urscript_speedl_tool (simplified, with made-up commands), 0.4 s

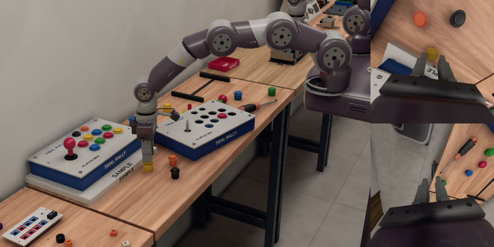R 402 666 1924, 0 100 0, -100 0 1, 20. L -124 834 1461, 0 100 0, -8 0 -100, 32. Base. Camera 893, 0 44 90, 100 1 0

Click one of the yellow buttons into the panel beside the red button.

right: speedl(in_tool([0.000, 0.000, 0.000, 0.00, 0.00, 0.00]), a=5)
right: rq_move(201)
left: speedl(in_tool([-0.002, 0.000, 0.017, 0.00, 0.00, 0.00]), a=5)
left: rq_move(168)
set_base([0.000, 0.000, 0.000])
